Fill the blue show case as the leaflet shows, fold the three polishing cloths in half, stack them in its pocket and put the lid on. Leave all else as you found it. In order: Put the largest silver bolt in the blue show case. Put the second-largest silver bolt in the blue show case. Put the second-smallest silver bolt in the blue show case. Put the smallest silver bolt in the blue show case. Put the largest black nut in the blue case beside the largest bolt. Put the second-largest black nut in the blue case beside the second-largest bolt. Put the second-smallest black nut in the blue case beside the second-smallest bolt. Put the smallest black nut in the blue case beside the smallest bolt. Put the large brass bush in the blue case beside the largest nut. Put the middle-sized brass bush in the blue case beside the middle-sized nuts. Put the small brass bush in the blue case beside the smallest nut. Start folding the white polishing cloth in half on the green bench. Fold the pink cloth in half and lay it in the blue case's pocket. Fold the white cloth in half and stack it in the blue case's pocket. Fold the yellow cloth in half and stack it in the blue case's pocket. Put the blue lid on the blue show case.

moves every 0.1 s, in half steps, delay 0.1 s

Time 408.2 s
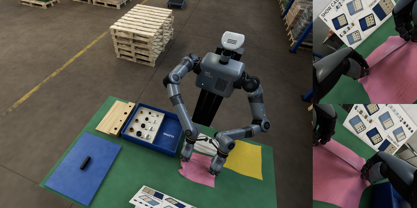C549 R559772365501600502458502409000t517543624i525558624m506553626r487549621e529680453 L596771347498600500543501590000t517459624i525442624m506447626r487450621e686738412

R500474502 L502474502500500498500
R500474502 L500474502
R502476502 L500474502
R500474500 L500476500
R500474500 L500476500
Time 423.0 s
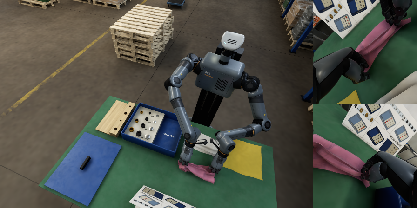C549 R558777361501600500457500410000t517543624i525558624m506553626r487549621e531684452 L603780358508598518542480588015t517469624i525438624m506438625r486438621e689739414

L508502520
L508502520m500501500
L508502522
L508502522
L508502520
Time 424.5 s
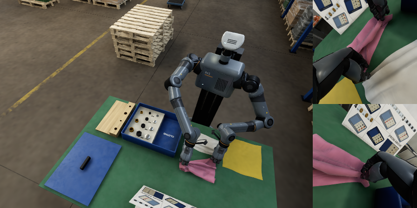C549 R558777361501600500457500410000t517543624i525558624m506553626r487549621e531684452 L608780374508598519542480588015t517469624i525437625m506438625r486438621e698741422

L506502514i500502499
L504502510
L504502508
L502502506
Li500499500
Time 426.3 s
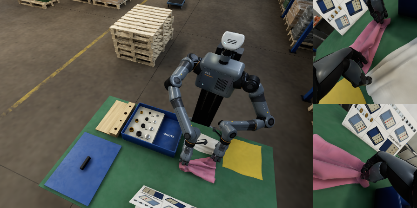C549 R558777361501600500457500410000t517543624i525558624m506553626r487549621e531684452 L609775375508598519542480588043t517482624i526422624m506423624r485424621e699740422

L482496462498498500500
L480500460498498502500
L480500460
L480498460496498502500
L480498460
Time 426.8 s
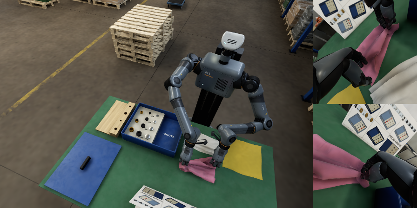C549 R558777361501600500457500410000t517543624i525558624m506553626r487549621e531684452 L604773365507598518542481589043t517483624i526423624m506423624r485423621e692739417

L480500460
L480502460496498500500
L482502462
L486506470498500502500
L490514480498500502500
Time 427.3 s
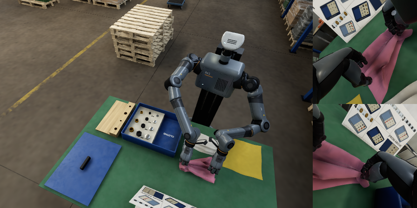C549 R558777361501600500457500410000t517543624i525558624m506553626r487549621e531684452 L599774354507599515540484590043t517483624i526423624m506423624r485423621e685738412

L494520488
L496522494
L498520500
L500516502
R500498500 L500510502
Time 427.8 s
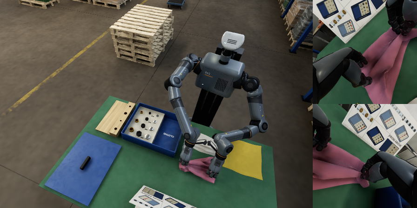C549 R558777361501600500458500409000t517543624i525558624m506553626r487549621e531684452 L597778351505599515541484590043t517483624i526423624m506423624r485423621e682739411

hold
L500502500
hold
hold
hold
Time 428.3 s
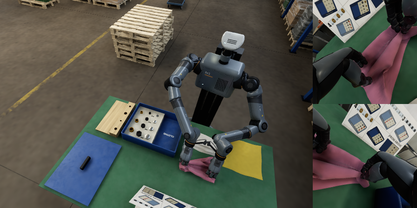C549 R558777361501600500457500409000t517543624i525558624m506553626r487549621e531684452 L597780351505599514541485590043t517483624i526423624m506423624r485423621e682739412

hold
L500502500
L500504502
L500506502
hold
L500506498
L498508496i500500501
L498508494
L498506492
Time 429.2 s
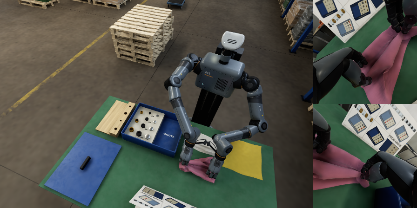C549 R558777361501600500457500410000t517543624i525558624m506553626r487549621e531684452 L597780350505599514541486590042t517483624i526426624m506424624r485423621e682739412

L498508490i500496501
L498508488i501494501m500499501
L498506486i501491501
L498508486i501489501
L496508488i501489501m500497501
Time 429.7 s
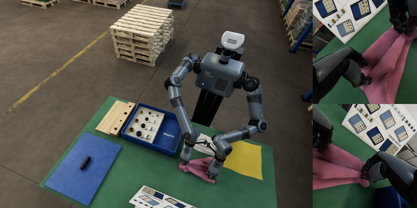C549 R558777361501600500457500410000t517543624i525558624m506553626r487549621e531684452 L596780348505599514541485590039t517483624i526429624m506426624r485423621e680739411

L498508488i501488501m500496501
L498508488i501487501
L498508490m500495501
Li501487500
Li501487500
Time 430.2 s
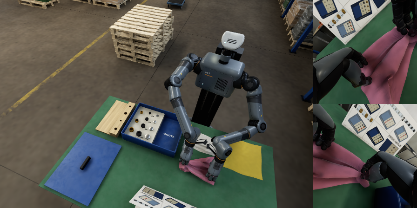C549 R558777361501600500457500410000t517543624i525558624m506553626r487549621e531684452 L595780346505599514541485590041t517483624i526427625m506425624r485423621e679738410

L500508494i501487500m500496501
hold
Lm500496501
hold
Li501491501m500496501
hold
L500502498500500500500i501492501
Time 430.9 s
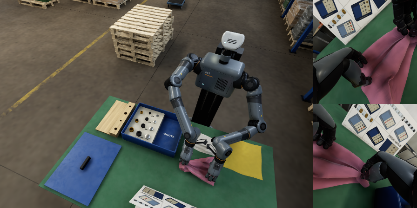C549 R558777361501600500457500410000t517543624i525558624m506553626r487549621e531684452 L595780346505599514541485590044t517483624i526422624m506423625r485423621e679738410

hold
L500504498i500495501m500498500
L502502502498500500500
L504502506494498502500i500497500m500499500
L504502508492498504500i500498500m500502500
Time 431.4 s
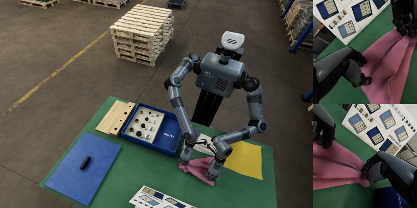C549 R558777361501600500457500410000t517543624i525558624m506553626r487549621e531684452 L595780346504599512541488590048t517483624i527418626m506420625r485423621e680739410

L504502506492500504500i500501499m500503499
L504502506492500502500i500503499
L504504506492500502500i500505500
L502506506492500504500i500504500m500501500
L500508504494500504500i500503500
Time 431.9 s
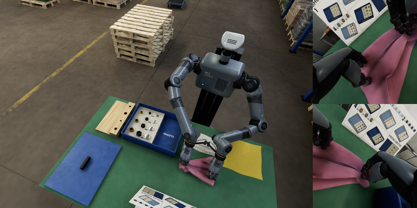C549 R558777361501600500457500410000t517543624i525558624m506553626r487549621e531684452 L596781347501600504541496591045t517483624i526421625m506423624r485423621e683740413

L500508502494500502500t500497500r500504500
Lt501493499i500504499m500501500
L502506504t501491499i500505500m500502500r500504500
Lt500494500
Lt500498500i500503500m500502500r500502500
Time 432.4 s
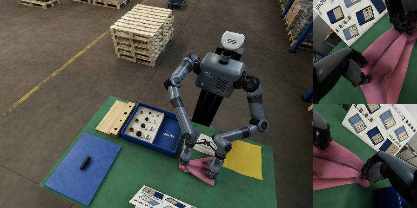C549 R558777361501600500457500410000t517543624i525558624m506553626r487549621e531684452 L596781347499600499540501591036t517476623i526422625m506424624r485428621e685742415

Li500504499m500502500r500503500
L500506502t500501500m500502500r500503500
Lt500502500
Li500502500
hold
L502506502t500502500
L502508502
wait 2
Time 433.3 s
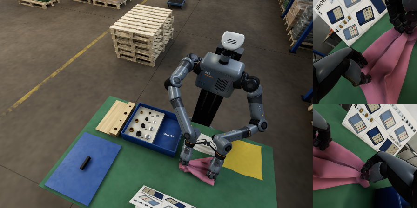C549 R558777361501600500457500410000t517543624i525558624m506553626r487549621e531684452 L596781347499600499540501591035t517477623i526425624m506426624r485431621e685742415

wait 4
L500500500500500500500
hold
hold
hold
L500506502t500501500m500499500
L502510504t500504501i500497501m500497501r500496500
Lt500509501i501494501m500493501r499490500
Lt500512501i501493500m500492500r499488500
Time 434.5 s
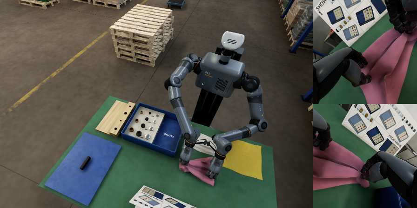C549 R558777361501600500457500410000t517543624i525558624m506553626r487549621e531684452 L596781347499600499540502591035t517477623i526425625m506426624r485430621e685742416

L500510500t500512501i501493500m500492500r499491500
Lt499512500i501494500m500493500
Lt499513500i500496500
Lt499513500
Lt500512500m500497500
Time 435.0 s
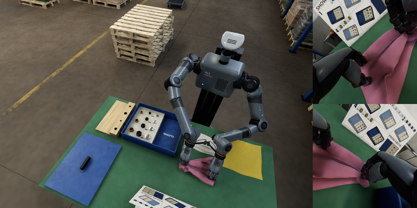C549 R558777361501600500457500410000t517543624i525558624m506553626r487549621e531684452 L596781347499600499540501591050t517484623i527418625m506418624r484418621e685742415

hold
Lt500501500i500502500m500501500r500503500
Lt500496500i500505500m500504500r500505500
L502508504502500500500t500495500m500505500
Lm500505500r500505500
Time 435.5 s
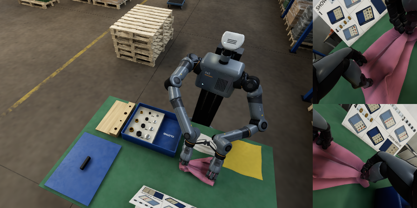C549 R558777361501600500457500410000t517543624i525558624m506553626r487549621e531684452 L596781347499600499540501591054t517488623i527418625m506417624r485420621e685742415

Lt500496500i500505500m500505500r500505500
Lt500496500m500505500r500505500
Lt500495500m500505500r500505500
Li500505500m500505500r500506500
Lm500505500r500505500
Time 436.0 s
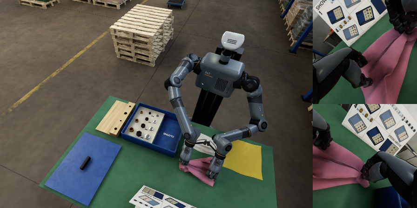C549 R558777361501600500457500410000t517543624i525558624m506553626r487549621e531684452 L596781348499600499540501591048t516486623i527420625m506424624r485428621e685742416

Lt501495500i500505500m500505500r500506500
Lt501495500m500505500r500506500
L502508500t501494500m500505500r501506500
Li499506500m500505500r501506500
Lt500494500m500505500r501506500
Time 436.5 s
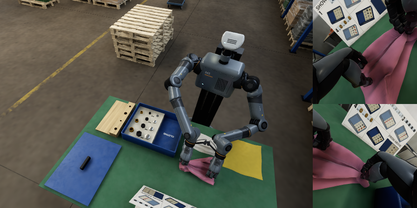C549 R558777361501600500457500410000t517543624i525558624m506553626r487549621e531684452 L596781348499600500540501591043t516485624i526421625m506430625r486437621e685742416

Lt500493500i499506500m500505500r501506500
Lt500494500i499506500m500506500r501506500
L502508502t500493500i499507500m500506500r501506499
Lt500493499i499508499m500506499r501506499
L502508502t500493499i499508499m500501499r500506500
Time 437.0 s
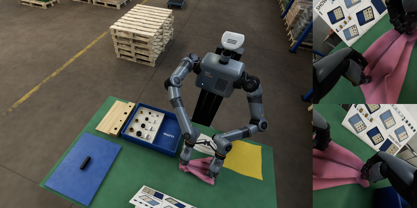C549 R558777361501600500457500410000t517543624i525558624m506553626r487549621e531684452 L596781347499600499540501591031t517478624i526428625m506435626r487447621e685742416

Lt500494500i499507500m500501499
hold
Lt500495500
Lt500494500i500502499
Lt500494500
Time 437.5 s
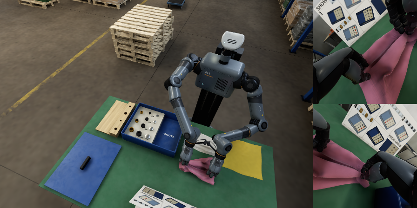C549 R558777361501600500457500410000t517543624i525558624m506553626r487549621e531684452 L596781347498600499540501591019t517470624i525433626m506436625r487453621e685742416

Lt500495500
Lt500494500
Lt500494500
Lt500493499
Lt500492499
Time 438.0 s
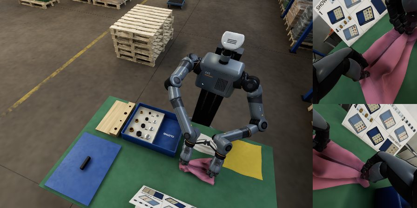C549 R558777361501600500457500410000t517543624i525558624m506553626r487549621e531684452 L596781348499600500540501591012t516464624i525433625m506436625r487453621e685742416

Lt500492499
Lt500492499
Lt501493498i500503500m500502500r499490500
Lt501489496i500506499m500503499
Lt502485495i499507498m500505499
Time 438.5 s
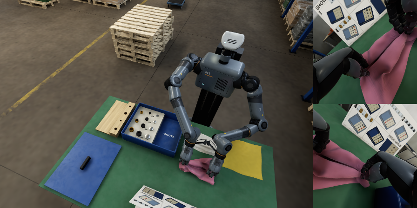C549 R558777361501600500457500410000t517543624i525558624m506553626r487549621e531684452 L596781348499600500540500591008t516460625i525436625m506437625r487451621e685742416

L500506498r500498500
hold
hold
hold
L500502500t501492497
hold
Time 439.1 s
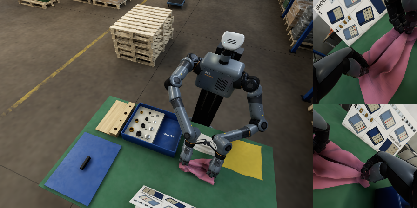C549 R558777361501600500457500410000t517543624i525558624m506553626r487549621e531684452 L596781348499600500540501591000t517454623i525438624m506439624r487443621e685742416

Lt501493497
Lm500502499
L502500500
hold
L500498500
L500494500
L500492500
L500492500
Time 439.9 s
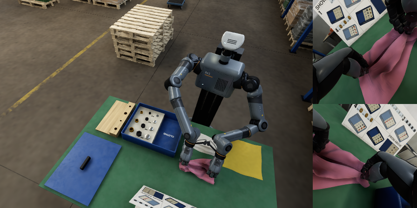C549 R558777361501600500457500410000t517543624i525558624m506553626r487549621e531684452 L596781348499600500540500591000t517454623i525439624m506439624r487443621e685742415

L500492500
L500492500
L500490500
L500490500
L500490500
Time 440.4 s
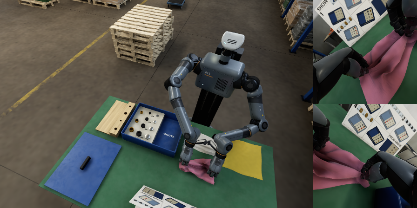C549 R558777361501600500457500410000t517543624i525558624m506553626r487549621e531684452 L596779348499600500540500591000t517453623i525439624m506439624r487443621e685741415

L500492500
L500492500
L500492500
hold
hold
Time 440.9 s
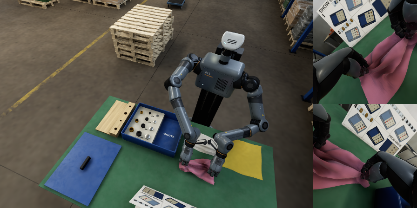C549 R558777361501600500457500410000t517543624i525558624m506553626r487549621e531684452 L596776348499600500540500591000t517453623i525439624m506439624r487443621e685741414

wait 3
R500496500 L500496500
R500490502500498500500 L502490500
R500486502 L502486500
R500484502 L500484500500498500500
R500480502500498500500 L500478500
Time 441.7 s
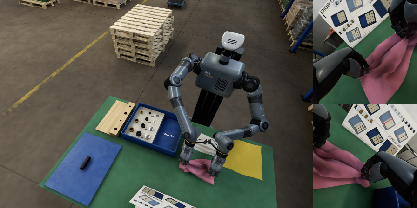C549 R558775361501600500458500409000t517543624i525558624m506553626r487549621e531683452 L596774348499600500540500591000t517453623i525439624m506439624r487443621e686740414

R500474502 L500474500
R500470504 L500470500
R500470504 L502468500
R502468504 L500466500
R502468504 L500466500
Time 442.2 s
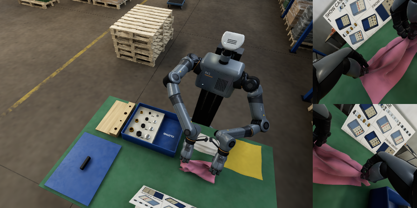C549 R558768362501600500459500409000t517543624i525558624m506553626r487549621e529679454 L597767348499600500540501592000t517453623i525439624m506439624r487443621e685739412

R500468502 L500466500
R502468504 L498466500
R502466504 L498466500t501494498
R500466504502498500500 L500468500
R502468504 L500468500
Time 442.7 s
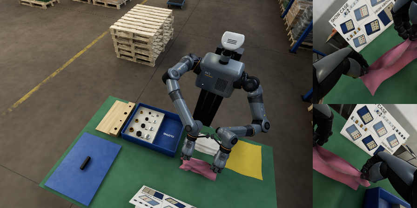C549 R558759363501600500459500409000t517543624i525558624m506553626r487549621e527673456 L596758348499600500540501592000t517453623i525439624m506439624r487443621e684737410

R500468502 L500466500
R500470502 L500468500
R502470504 L500470500
R502472504 L500472500e500486488
R500476502500498500500 L500476500
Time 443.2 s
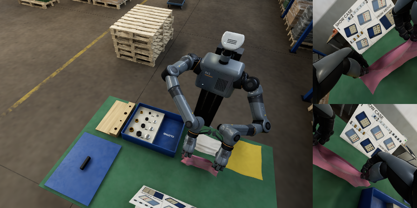C549 R559751364501600501460501408000t517543624i525558624m506553626r487549621e526669458 L596749348499600500540500592000t517453623i525439624m506439624r487443621e683734408

R502484502 L500482500
R502488502 L500484500
R500492500
hold
hold
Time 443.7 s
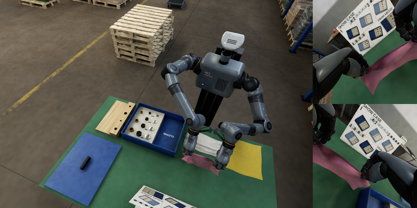C549 R559746364501600501461501408000t517543624i525558624m506553626r487549621e525667459 L597744348499600500540501592000t517453623i525439624m506439624r487443621e683732406

hold
hold
hold
hold
hold
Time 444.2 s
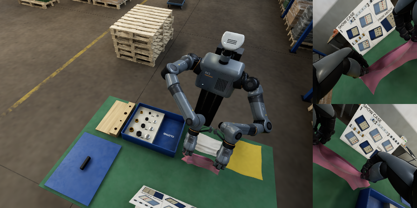C549 R559746364501600501461501408000t517543624i525558624m506553626r487549621e525667459 L597745348499600500540500592000t517453623i525439624m506439624r487443621e683732406

hold
hold
hold
hold
hold
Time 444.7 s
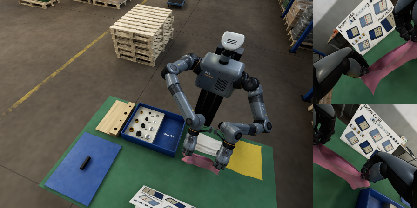C549 R559746364501600501461501408000t517543624i525558624m506553626r487549621e525667459 L597745348499600500540500592000t517453623i525439624m506439624r487443621e683732406

hold
hold
hold
hold
hold
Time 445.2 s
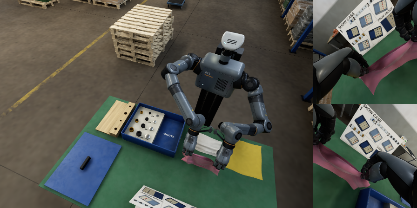C549 R559746364501600501461501408000t517543624i525558624m506553626r487549621e525667459 L597745348499600500540500592000t517453623i525439624m506439624r487443621e683732406

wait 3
R500496506500502500500 L498496500500504498500
R500494512498508500500 L496492500500508500500
R500490518498512500500 L494490502500512500500
R502488522500516502500 L494490502500514500500
R504486526500518502500 L492486500500518500500
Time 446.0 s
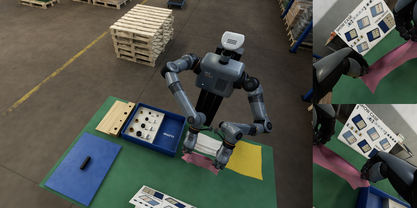C549 R559745367501600500454500411000t517543624i525558624m506553626r487549621e525665460 L595743348500600500546500589000t517453623i525439624m506439624r487443621e683731405

R506484528500522500500 L488482500500522500500
R506482532502524500500 L486480502500524500500
R506480534502526500500 L484480504500526500500
R508480534500528500500 L482480504500528502500
R510480534500528500500 L482480504500528502500
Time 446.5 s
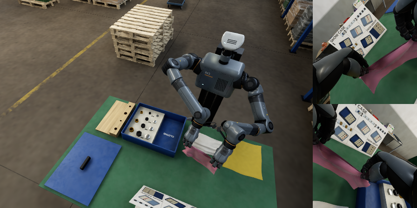C549 R560740375501600500436500424000t517543624i525558624m506553626r487549621e526659461 L592738348500600500565500576000t517453623i525439624m506439624r487443621e682728403

R510482534500528500500 L482482504502526500500
R510482534500528500500 L480480506502528500500
R510484536502526500500 L476482510500528500500
R510484536502526500500 L476484512500526500500
R510486536500528500500 L476486516500528500500
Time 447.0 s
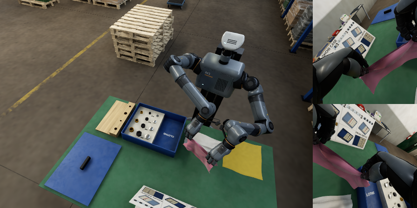C549 R563735385501600500418500443000t517543624i525558624m506553626r487549621e528654462 L586733350500600500583500556000t517453623i525439624m506439624r487443621e679725400

R510488538500528500500 L474486518500528502500
R510490538502528502500 L474490522500526502500
R510492540502528500500e512486500 L472492524500526500500
R508494542500526500500 L470496528500528500500
R506496544500526500500 L468496532500528500500
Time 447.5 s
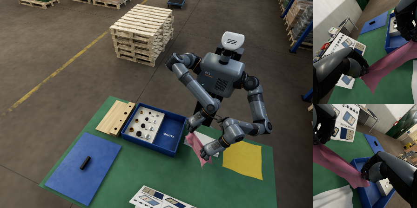C549 R566732396500600499406500467000t517543624i525558624m506553626r487549621e531651462 L579731356500600500595500532000t517453623i525439624m506439624r487443621e675723398

R506500546502528500500 L468498536500528500500
R508500544502528500500 L468500538500528500500
R508502544500528500500 L466500538502528500500
R506502544500528500500 L466500540502526500500
R506502542502528500500 L466500542500526500500
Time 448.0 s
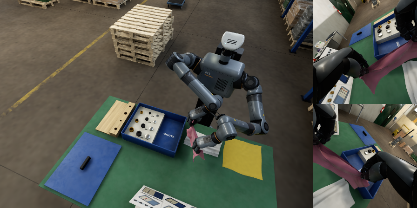C549 R568732408500600499400500493000t517543624i525558624m506553626r487549621e531650463 L569730366500600500600500506000t517453623i525439624m506439624r487443621e668722396

R506502542502528500500 L466502544500528500500
R504504542500526500500 L464506546500528502500
R500508540500526500500 L462508546500526502500
R494514538502526500500 L458512546500524500500
R488520536502522500500 L456518542500522500500
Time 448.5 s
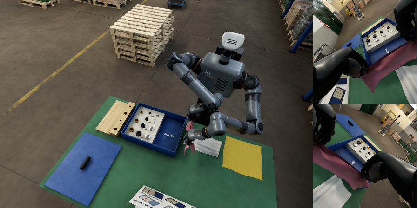C549 R568733420500600499402500519000t517543624i525558624m506553626r487549621e530650463 L559732378499600500598500480000t517453623i525439624m506439624r487443621e660722396

R482522534500518500500 L456524540502518500500
R476524530500514500500 L458524536500514500500
R470524526500510500500 L456522530500510500500
R466520522502506500500 L456520526500508502500
R462516520 L456516522
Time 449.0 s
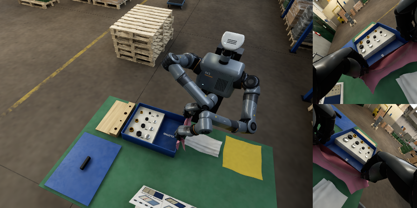C549 R562740428500600500406500533000t517543624i525558624m506553626r487549621e525653465 L547738388500600501594500466000t517453623i525439624m506439624r487443621e650722398

R460512516 L460512518
R464510514e480494524 L464510514
R470508512 L470508512
R476504510 L476506510
R482504506500502500500 L484504508
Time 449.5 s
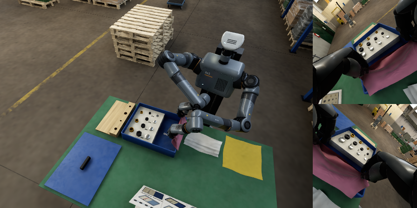C549 R552743432500600500406500534000t517543624i525558624m506553626r487549621e519653472 L537741393500600501594501465000t517453623i525439624m506439624r487443621e642721400

R490502504 L492502504
L498500500
hold
hold
hold
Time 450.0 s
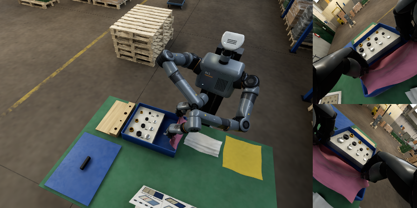C549 R550743432500600500406500534000t517543624i525558624m506553626r487549621e517653473 L535742393499600501594501465000t517453623i525439624m506439624r487443621e640721400

R500500500
L498500500
R496504502500498500500 L496504502
R494508502 L496508504
R490512504500498500500 L494512504500498500500
R488514504 L490514504
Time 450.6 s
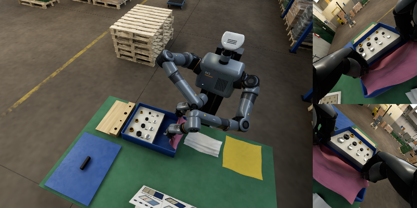C549 R549744433500600500406500533000t517543624i525558624m506553626r487549621e517653474 L534743393499600501594501465000t517453623i525439624m506439624r487443621e639721401

R486516506500498500500 L488516504500496500500
R484518506500496500500 L488518504
R482522508500496500500 L488522506498496500500
R480524508500496500500 L486524506498496500500
R480522508500496500500 L486524506500496500500
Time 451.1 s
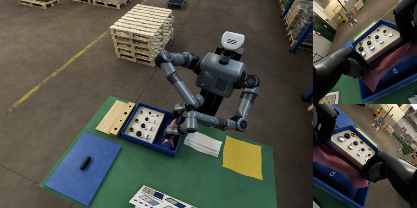C549 R545750434500600500405500531000t517543624i525558624m506553626r487549621e514655475 L531748395499600500595501468000t517453623i525439624m506439624r487443621e638723402

R480524506 L486524506
R482526506500498500500 L486524506500498500500
R482524506500498500500 L486526506
R484524508500498500500 L486526506500498500500
R484526508500498500500 L486526506
